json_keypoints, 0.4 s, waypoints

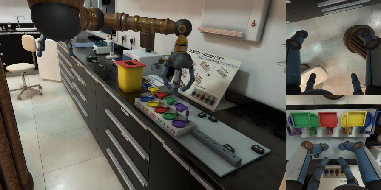R 613 -429 146, 1 -1 -100, 98 18 1, 50, tips 0 -34 179, 35 0 179, 0 35 179, -35 0 179. L 508 267 263, 0 0 -100, 0 -100 0, 195, tips 0 110 179, 110 0 179, 0 -110 179, -110 0 179. Base. Camera -336 -696 506, 83 40 -39, 45 -89 4
{"right": {"points": [611.7, -428.6, 266.3, 578.6, -435.4, 146.0, 647.0, -423.0, 146.6], "thumb": [0.0, -34.4, 179.0], "index": [35.0, 0.2, 179.3], "middle": [-0.1, 34.7, 178.9], "ring": [-34.8, -0.2, 178.6]}, "left": {"points": [507.7, 266.9, 383.4, 507.6, 159.2, 263.5, 507.6, 374.6, 263.4], "thumb": [0.0, 109.8, 178.8], "index": [109.8, 0.0, 178.8], "middle": [0.0, -109.8, 178.8], "ring": [-109.8, 0.0, 178.8]}, "base": [0.0, 0.0, 0.000]}

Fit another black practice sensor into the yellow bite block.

{"right": {"points": [623.5, -581.7, 207.2, 589.7, -588.9, 87.1, 658.2, -575.2, 87.4], "thumb": [0.0, -34.4, 178.2], "index": [34.9, 0.5, 179.4], "middle": [-0.4, 34.7, 178.7], "ring": [-34.8, -0.2, 178.5]}, "left": {"points": [508.1, 266.4, 383.3, 507.9, 158.8, 263.3, 507.9, 374.2, 263.3]}, "base": [0.0, 0.1, 0.000]}
